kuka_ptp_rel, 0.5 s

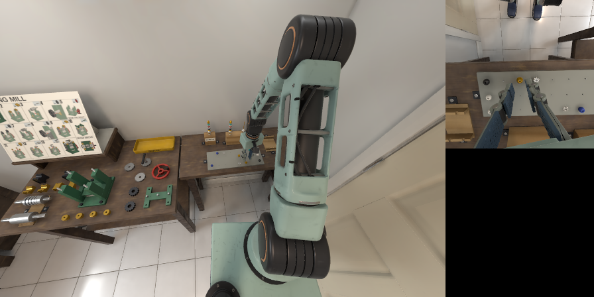R joints 6 39 5 115 -8 25 -15, 467 -11 55, 1 0 -100, -34 94 0, 26. Torso joints 414. Base. Camera -5 134 734, 62 -1 -79, -2 -100 0

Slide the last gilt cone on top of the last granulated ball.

PTP_REL {A1 -0.37, A2 2.31, A3 -0.45, A4 -0.34, A5 -0.27, A6 -2.03, A7 0.26}
GRIP(23.2)
